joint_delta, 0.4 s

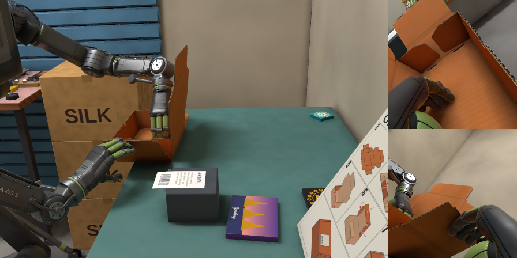R joints 49 53 -101 83 49 57 11, 467 -148 840, 51 75 -42, 23 35 91, 60, tips 15 9 124, 21 84 126, 4 84 125, -13 85 122, -27 87 109. L joints 46 30 -46 72 83 -75 -65, 515 137 796, 1 -1 -100, -5 100 -1, 84, tips 16 4 124, 21 -94 126, 4 -95 125, -12 -96 122, -27 -96 107. Torso joints 417. Base. Camera 759 -1042 1297, -10 92 -38, 99 9 -5

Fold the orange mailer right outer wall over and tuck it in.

R572432509520498391506500t500500500i500500500m500500500r500500500l500500500 L491497501486505506484485t499493501i500500500m500501500r500500500l500500500 B500500500
